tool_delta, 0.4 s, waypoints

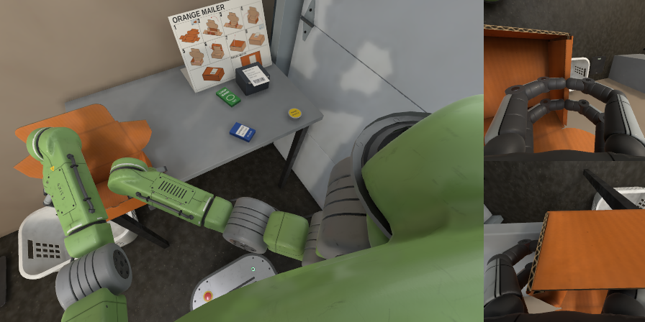R -316 699 321, -19 91 36, -89 0 -46, 46, tips 19 -29 131, 18 33 132, -18 28 131, -18 -28 131. L -518 638 236, -38 90 -19, -80 -43 -42, 0, tips 19 8 129, 18 -5 130, -18 -6 130, -18 7 129. Base. Camera 1515, 0 86 51, 100 0 0

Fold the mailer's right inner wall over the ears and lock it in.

R499497501500499500491t500506498i500493498m500492497r500508498 L501499505500501500500t500497500i500505498m500504498r500494499
